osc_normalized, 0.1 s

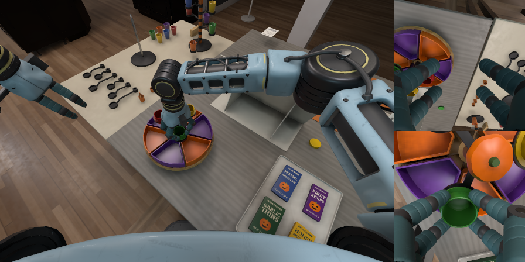R 431 62 182, 1 -2 -100, 57 -82 2, 19, tips 19 -17 130, 19 18 131, -19 18 131, -19 -18 130. L 412 330 337, 22 -14 -97, 51 86 -1, 42, tips 19 29 131, 19 -29 131, -19 -29 131, -19 29 131. Base. Head 0 57. Camera 124 2 658, 54 0 -84, 0 -100 0

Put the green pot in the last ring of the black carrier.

[0.000, 0.001, -0.009, 0.000, 0.000, 0.000, 0.91, 0.000, 0.000, 0.000, 0.000, 0.000, 0.000, 0.000, 0.000, 0.000, 0.000, 0.000, 0.000, 0.000, 0.000, 0.000, 0.000, 0.000, 0.000, 0.24, 0.000, 0.000, 0.000, 0.000, 0.000, 0.000, 0.000, 0.000, 0.000, 0.000, 0.000, 0.000, 0.000, 0.000, 0.000, 0.000, 0.000]
